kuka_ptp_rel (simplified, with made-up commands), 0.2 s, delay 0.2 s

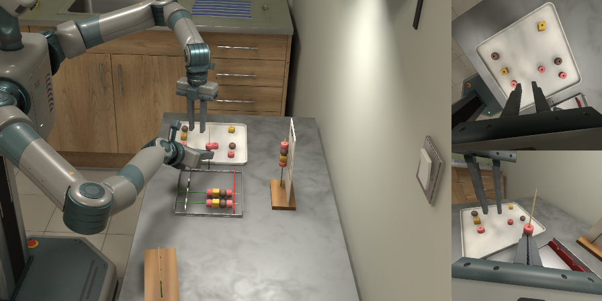R joints 76 47 -92 121 -148 30 50, 638 -28 60, 54 72 -44, 80 -60 0, 2. L joints 106 27 -104 102 102 -81 142, 593 100 86, 1 0 -100, 94 -33 1, 28. Torso joints 577. Base. Camera 695 -1573 1005, 0 86 -51, 100 2 3

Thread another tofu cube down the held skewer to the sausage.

R: PTP_REL {A1 0.05, A2 -0.01, A3 -0.03, A4 -0.05, A5 0.08, A6 -0.04, A7 -0.03}
R: GRIP(0.0)
L: PTP_REL {A1 0.23, A2 2.19, A3 -0.82, A4 2.32, A5 -0.36, A6 0.83, A7 2.36}
